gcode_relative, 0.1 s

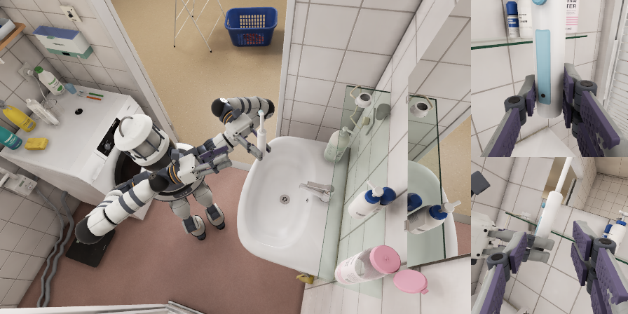R 258 198 1364, 22 94 26, 89 -30 34, 50. L 288 319 1331, 99 16 0, 16 -99 0, 25. Camera 651 102 2053, -46 16 -87, 46 88 -9

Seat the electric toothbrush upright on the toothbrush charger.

T1 G91 G1 X-0.3 Y3.5 Z1.8 A-1.0 B3.8 C-1.0 S49.9
T2 G91 G1 X-2.4 Y-10.0 Z-2.8 A-0.2 B0.1 C-1.4 S0.1
